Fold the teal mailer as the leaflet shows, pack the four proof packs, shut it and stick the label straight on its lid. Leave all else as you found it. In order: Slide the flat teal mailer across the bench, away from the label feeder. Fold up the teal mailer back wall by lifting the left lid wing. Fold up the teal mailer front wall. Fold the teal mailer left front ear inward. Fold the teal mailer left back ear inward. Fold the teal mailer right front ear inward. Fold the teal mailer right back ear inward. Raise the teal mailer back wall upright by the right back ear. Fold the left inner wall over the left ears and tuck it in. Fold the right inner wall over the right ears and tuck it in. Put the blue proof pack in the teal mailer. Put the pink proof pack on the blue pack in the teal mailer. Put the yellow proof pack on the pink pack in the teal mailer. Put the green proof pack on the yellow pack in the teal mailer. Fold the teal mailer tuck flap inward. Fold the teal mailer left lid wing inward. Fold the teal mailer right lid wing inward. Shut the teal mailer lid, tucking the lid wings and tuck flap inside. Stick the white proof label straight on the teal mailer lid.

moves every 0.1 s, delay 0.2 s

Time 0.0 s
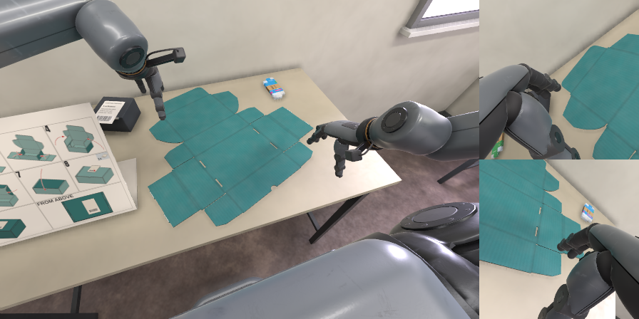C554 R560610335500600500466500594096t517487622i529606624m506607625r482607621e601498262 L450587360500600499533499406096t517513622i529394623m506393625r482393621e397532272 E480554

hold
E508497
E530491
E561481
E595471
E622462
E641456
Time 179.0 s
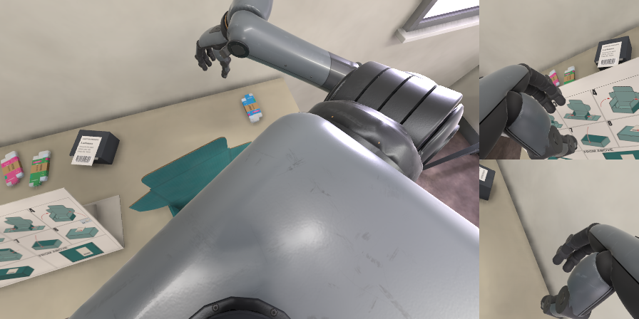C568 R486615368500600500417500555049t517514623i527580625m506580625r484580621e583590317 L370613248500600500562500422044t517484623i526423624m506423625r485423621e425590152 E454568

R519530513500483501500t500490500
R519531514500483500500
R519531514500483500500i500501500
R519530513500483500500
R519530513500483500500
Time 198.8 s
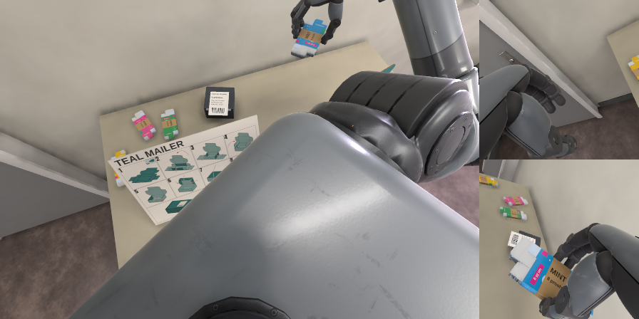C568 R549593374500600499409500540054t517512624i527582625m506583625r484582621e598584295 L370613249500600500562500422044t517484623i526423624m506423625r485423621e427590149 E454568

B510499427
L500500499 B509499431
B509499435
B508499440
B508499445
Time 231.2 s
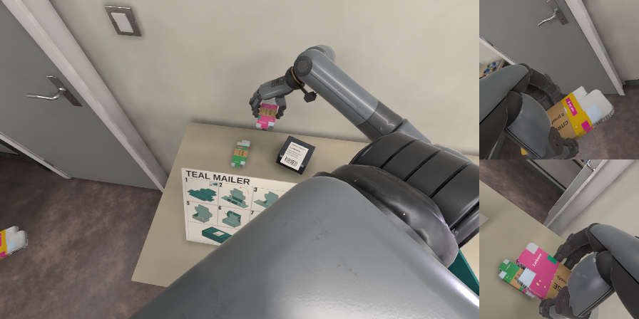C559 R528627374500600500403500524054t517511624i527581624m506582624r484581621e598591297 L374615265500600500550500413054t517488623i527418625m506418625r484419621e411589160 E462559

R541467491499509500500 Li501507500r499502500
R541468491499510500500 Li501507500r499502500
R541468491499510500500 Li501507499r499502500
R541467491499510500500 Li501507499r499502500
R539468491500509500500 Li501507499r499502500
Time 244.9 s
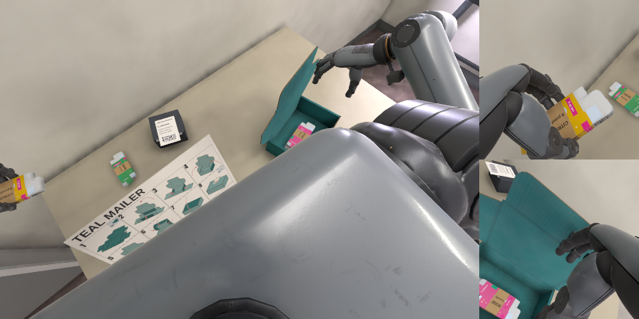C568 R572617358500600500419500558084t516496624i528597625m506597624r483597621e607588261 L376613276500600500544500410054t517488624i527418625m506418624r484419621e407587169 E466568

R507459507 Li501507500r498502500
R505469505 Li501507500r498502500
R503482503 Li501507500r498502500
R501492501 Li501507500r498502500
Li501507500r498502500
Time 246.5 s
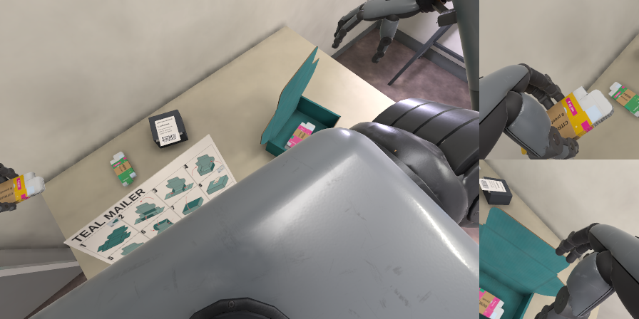C568 R575593362500600500419500558084t516496624i528597625m506597624r483597621e611582271 L376613276500600500544500410054t517488624i527417625m506417625r484418621e407587169 E466568

Li501507500r498502500 B500500521
R499500501 Li501507500r498502500 B500500536
L499500499i501507500r498502500 B500500549
L498500498i501507500r498502500 B500500559
Li501507500r498502500 B500500567
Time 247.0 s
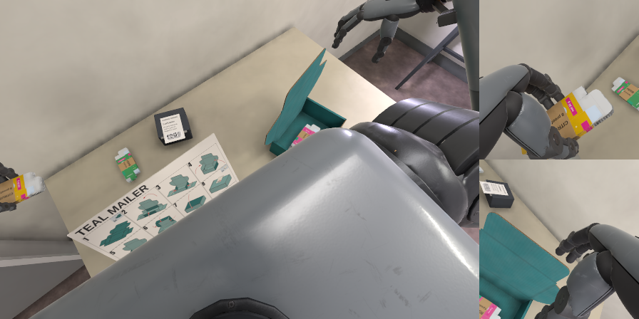C568 R575593362499600500419499558084t516496624i528597625m506597624r483597621e611582271 L376613276500600500544500410054t517488624i527417625m506418624r484418621e406587169 E466568

R499500500 L500500499i501507500r498502500 B500500573
R499500500 Li501507500r498502500 B500500576
Li501507500r498502500 B500500576
Li501507500r498502500 B500500573
Li501507500r498502500 B500500568
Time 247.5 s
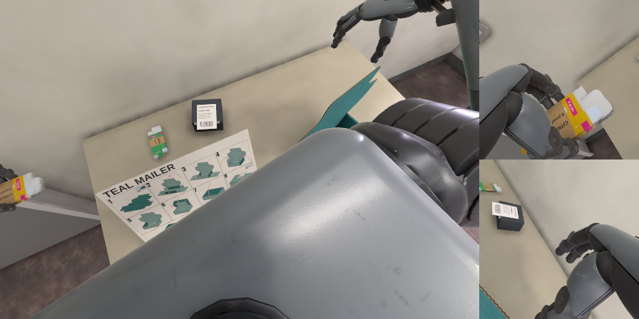C568 R575593363500600500419500558084t516496624i528597625m506597624r483597621e611582271 L376613276500600500544500410054t517488624i527417625m506418624r484418621e407587169 E466568

Li501507499r498502500 B500500561
Li501507499r498502500 B500500551
R501500499 Li501507499r498502500 B500500539
R502500499 Li501507500r498502500 B500500525
L501500501i501507500r498502500 B500500511
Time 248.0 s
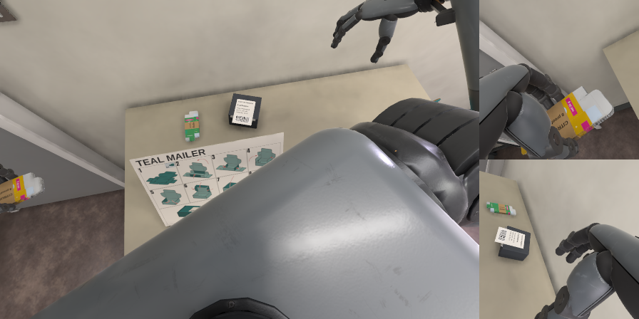C568 R575593363500600500419500558084t516496624i528597625m506597624r483597621e611582271 L376613276500600501544500410054t517488624i527418625m506418624r484418621e407587169 E466568

R502500500 L501500502i501507500r498502500
Li501507500r498502500
Li501507500r498502500
Li501507500r498502500
Li501507500r498502500
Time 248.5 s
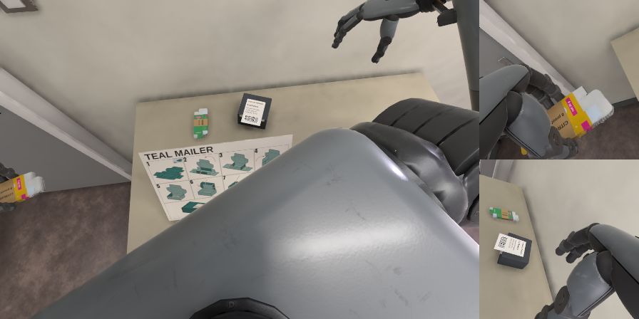C568 R575593362500600500419500558084t516496624i528597625m506597624r483597621e611582271 L376613276500600501544500410054t517488624i527417625m506418624r484418621e407587169 E466568

Li501507500r498502500
Li501507499r498502500
Li501507499r498502500
Li501507499r498502500
Li501507500r498502500 E501500
Li501507500r498502500 E514493
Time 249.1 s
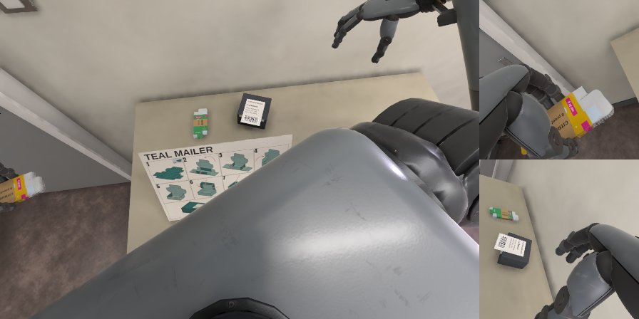C568 R575593362500600500419500558084t516496624i528597625m506597624r483597621e611582271 L376613276500600500544500410054t517488624i527418625m506418624r484418621e407587169 E466568

Li501507500r498502500 E538480
Li501507500r498502500 E561468
Li501507500r498502500 E568464
Li501507500r498502500 E552472
Li501507500r498502500
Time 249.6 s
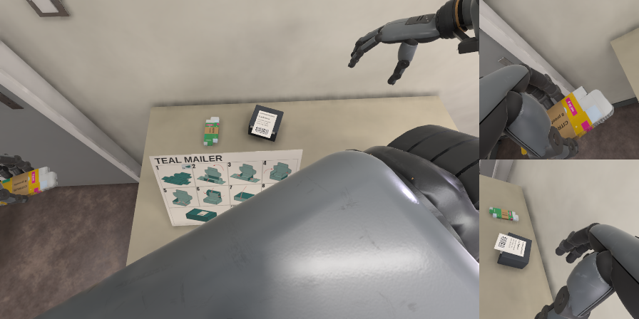C565 R590594351500600500426500568084t516496624i528597625m506597624r483597621e615583256 L382614290500600500532500405054t517488624i527417625m506418624r484418621e399588180 E473564

Li501507500r498502500
Li501507499r498502500
Li501507499r498502500
Li501507499r498502500
Li501507500r498502500
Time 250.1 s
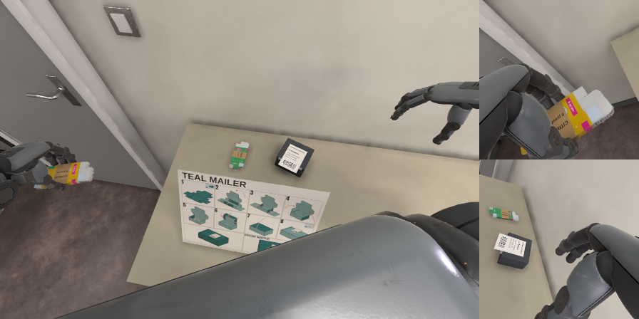C559 R610595332500600500440500580084t516496624i528597625m506597624r483597621e617584234 L394615309500600500515500401054t517488624i527418625m506418624r484418621e391589198 E483559

Li501507500r498502500
R493505502500499500500 Li501507500r498502500
R483511506500497500500 Li501507500r498502500
R472518511500495500500 Li501507500r498502500
R463524514500493500500 Li501507500r498502500
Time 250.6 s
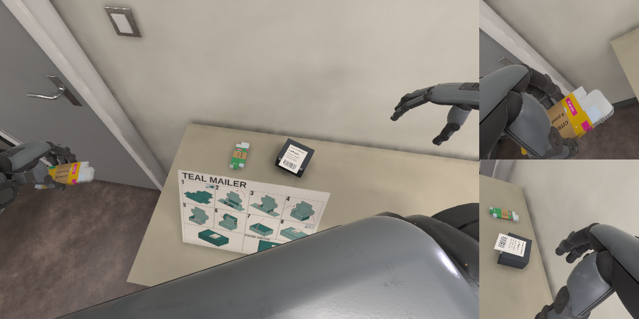C559 R609596333500600500439500580084t516496624i528597625m506597624r483597621e616584234 L394615310500600500515500401054t517488624i527417625m506418624r484418621e391589198 E483559

R458527516500492500500 Li501507500r498502500
R457528517501492500500 Li501507500r498502500
R457528516501492500500 Li501507499r498502500
R457528515500492500500 Li501507499r498502500
R457527516500492500500 Li501507499r498502500
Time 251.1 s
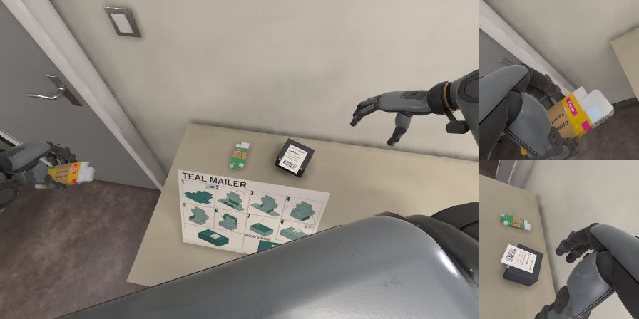C559 R590609340500600500430500571084t516496624i528597625m506597624r483597621e616587240 L394615309500600500515500401054t517488624i527417625m506418624r484418621e391589198 E483559

R457528516501492500500 Lt502487499i501507500r498502500
R458528516501492500500 Li501507500r498502500
R458528516501492501500 Li501507500r498502500
R457528517501492501500 Lt501487499i501508500r498502500
R457528516501492500500 Lt500487499i501508500r498502500
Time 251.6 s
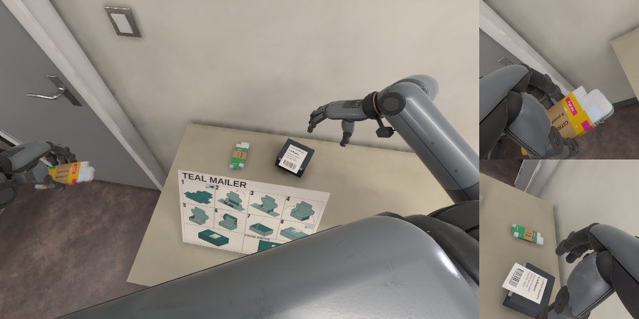C559 R567624348501600500420501560084t516496624i528597625m506597624r483597621e616590253 L394615309500600500515500401054t518488624i527417625m506418624r484418621e391589198 E483559

R457528516500492500500 Li501508500r498502500
R457528516500492500500 Li501507500r498502500
R457528517501492501500 Li501507499r498502500
R457528517501492501500 Li501507499r498502500
R457527516501492500500 Li501507499r498502500
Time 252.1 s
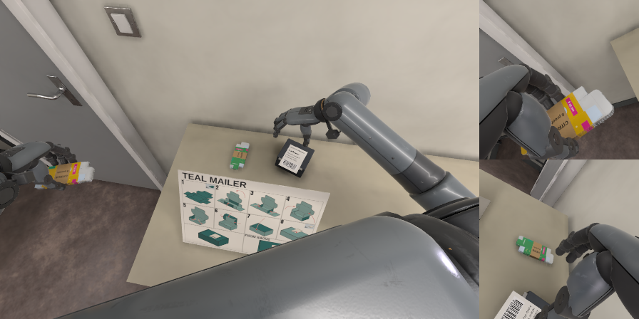C559 R544640357501600499412501548084t516496624i528597625m506597624r483597621e608596271 L394615309500600500515500401054t517488624i527417625m506418624r484418621e391589198 E483559

R457527516501492500500 Li501507500r498502500
R457528516501492500500 Li501507500r498502500
R457529516500492500500 Li501507500r498502500
R460531515500493501500 Li501507500r498502500
R464534514501493501500 Li501507500r498502500
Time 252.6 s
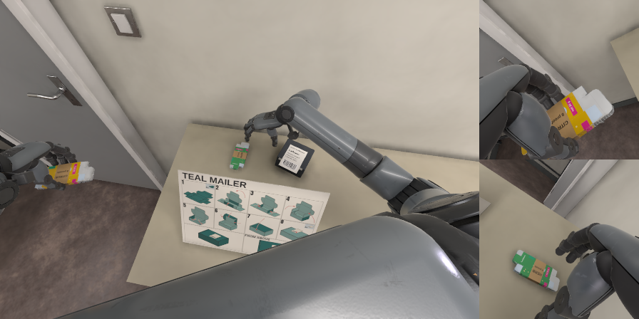C559 R521655366501600500406501534084t516496624i528597625m506597624r483597621e592603287 L394615310500600500515500401054t517488624i527417625m506418624r484418621e391589198 E483559

R472541510501495500500 Li501507500r498502500
R482546506501497500500 Li501507500r498502500
R492542502 Li501507500r498502500
R498532501 Li501508499r498502500
R501518500 Li501508499r498502500
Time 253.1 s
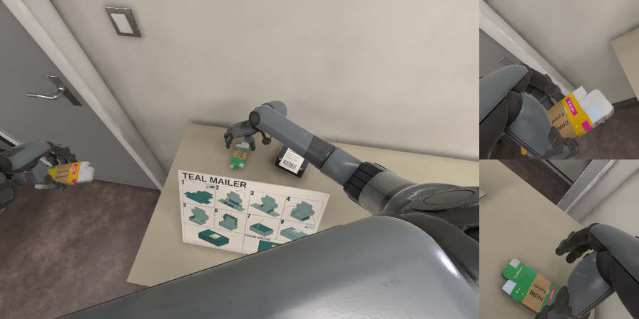C559 R504676373500600499403501523084t516496624i528597625m506597624r483597621e574606297 L394616309500600500515500401054t517488624i527417625m506418624r484418621e392589198 E483559

R501506500 Li501507499r498502500
Li501507500r498502500
Li501507500r498502500
Li501507500r498502500
Li501507500r498502500
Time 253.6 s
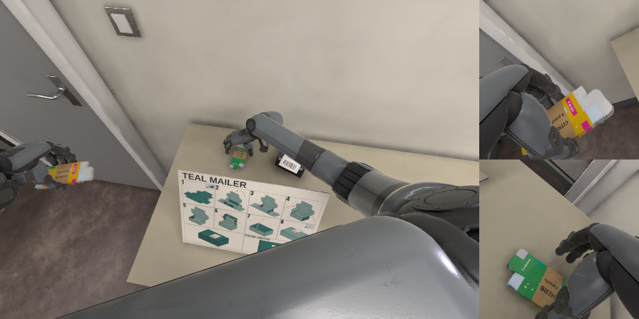C559 R504685373500600500403500523084t516496624i528597625m506597624r483597621e569607298 L394615309500600500515500401054t517488624i527418625m506418624r484418621e391589198 E483559

Li501507500r498502500
Li501507500r498502500
R500499500 Li501507499r498502500
Li501507499r498502500
Li501507500r498502500
Li501507500r498502500
